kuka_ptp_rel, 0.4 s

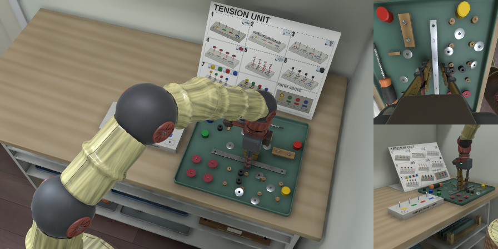R joints 14 27 24 83 1 46 59, 644 -155 26, 0 1 -100, -96 -28 0, 28. Torso joints 141. Camera 35 -401 1153, 44 35 -83, 60 -80 -3

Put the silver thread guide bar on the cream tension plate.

PTP_REL {A1 -0.01, A2 0.06, A3 -0.01, A4 -0.04, A5 -0.01, A6 0.07, A7 0.02}
GRIP(9.4)
